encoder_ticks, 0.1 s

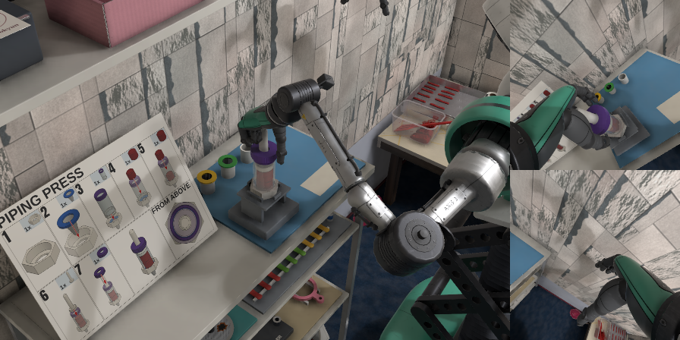R joints 120 38 -74 100 -101 98 -121, 514 -97 322, 0 0 -100, 100 0 0, 96, tips 15 -12 123, 21 106 124, 4 106 125, -13 107 122, -28 104 102. L joints 21 81 15 111 85 -81 11, 470 400 203, 0 -1 -100, -99 17 0, 72, tips 15 -1 124, 24 -88 126, 7 -88 125, -10 -41 60, -22 -40 55. Torso joints 218. Camera -135 1256 1051, 45 -61 -66, -81 -59 -1
3412,2479,1209,3186,896,3166,677,96,15,-12,123,21,106,124,4,106,125,-13,107,122,-28,104,102,2284,2975,2215,3310,3015,1121,2168,72,15,-1,124,24,-88,126,7,-88,125,-10,-41,60,-22,-40,55,218

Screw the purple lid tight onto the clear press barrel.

3414,2482,1211,3188,897,3167,677,96,15,-12,123,21,106,124,4,106,125,-13,107,122,-28,104,102,2260,3113,2173,3384,2919,1128,2573,69,15,-5,124,24,-88,125,6,-88,125,-10,-40,65,-21,-39,59,218
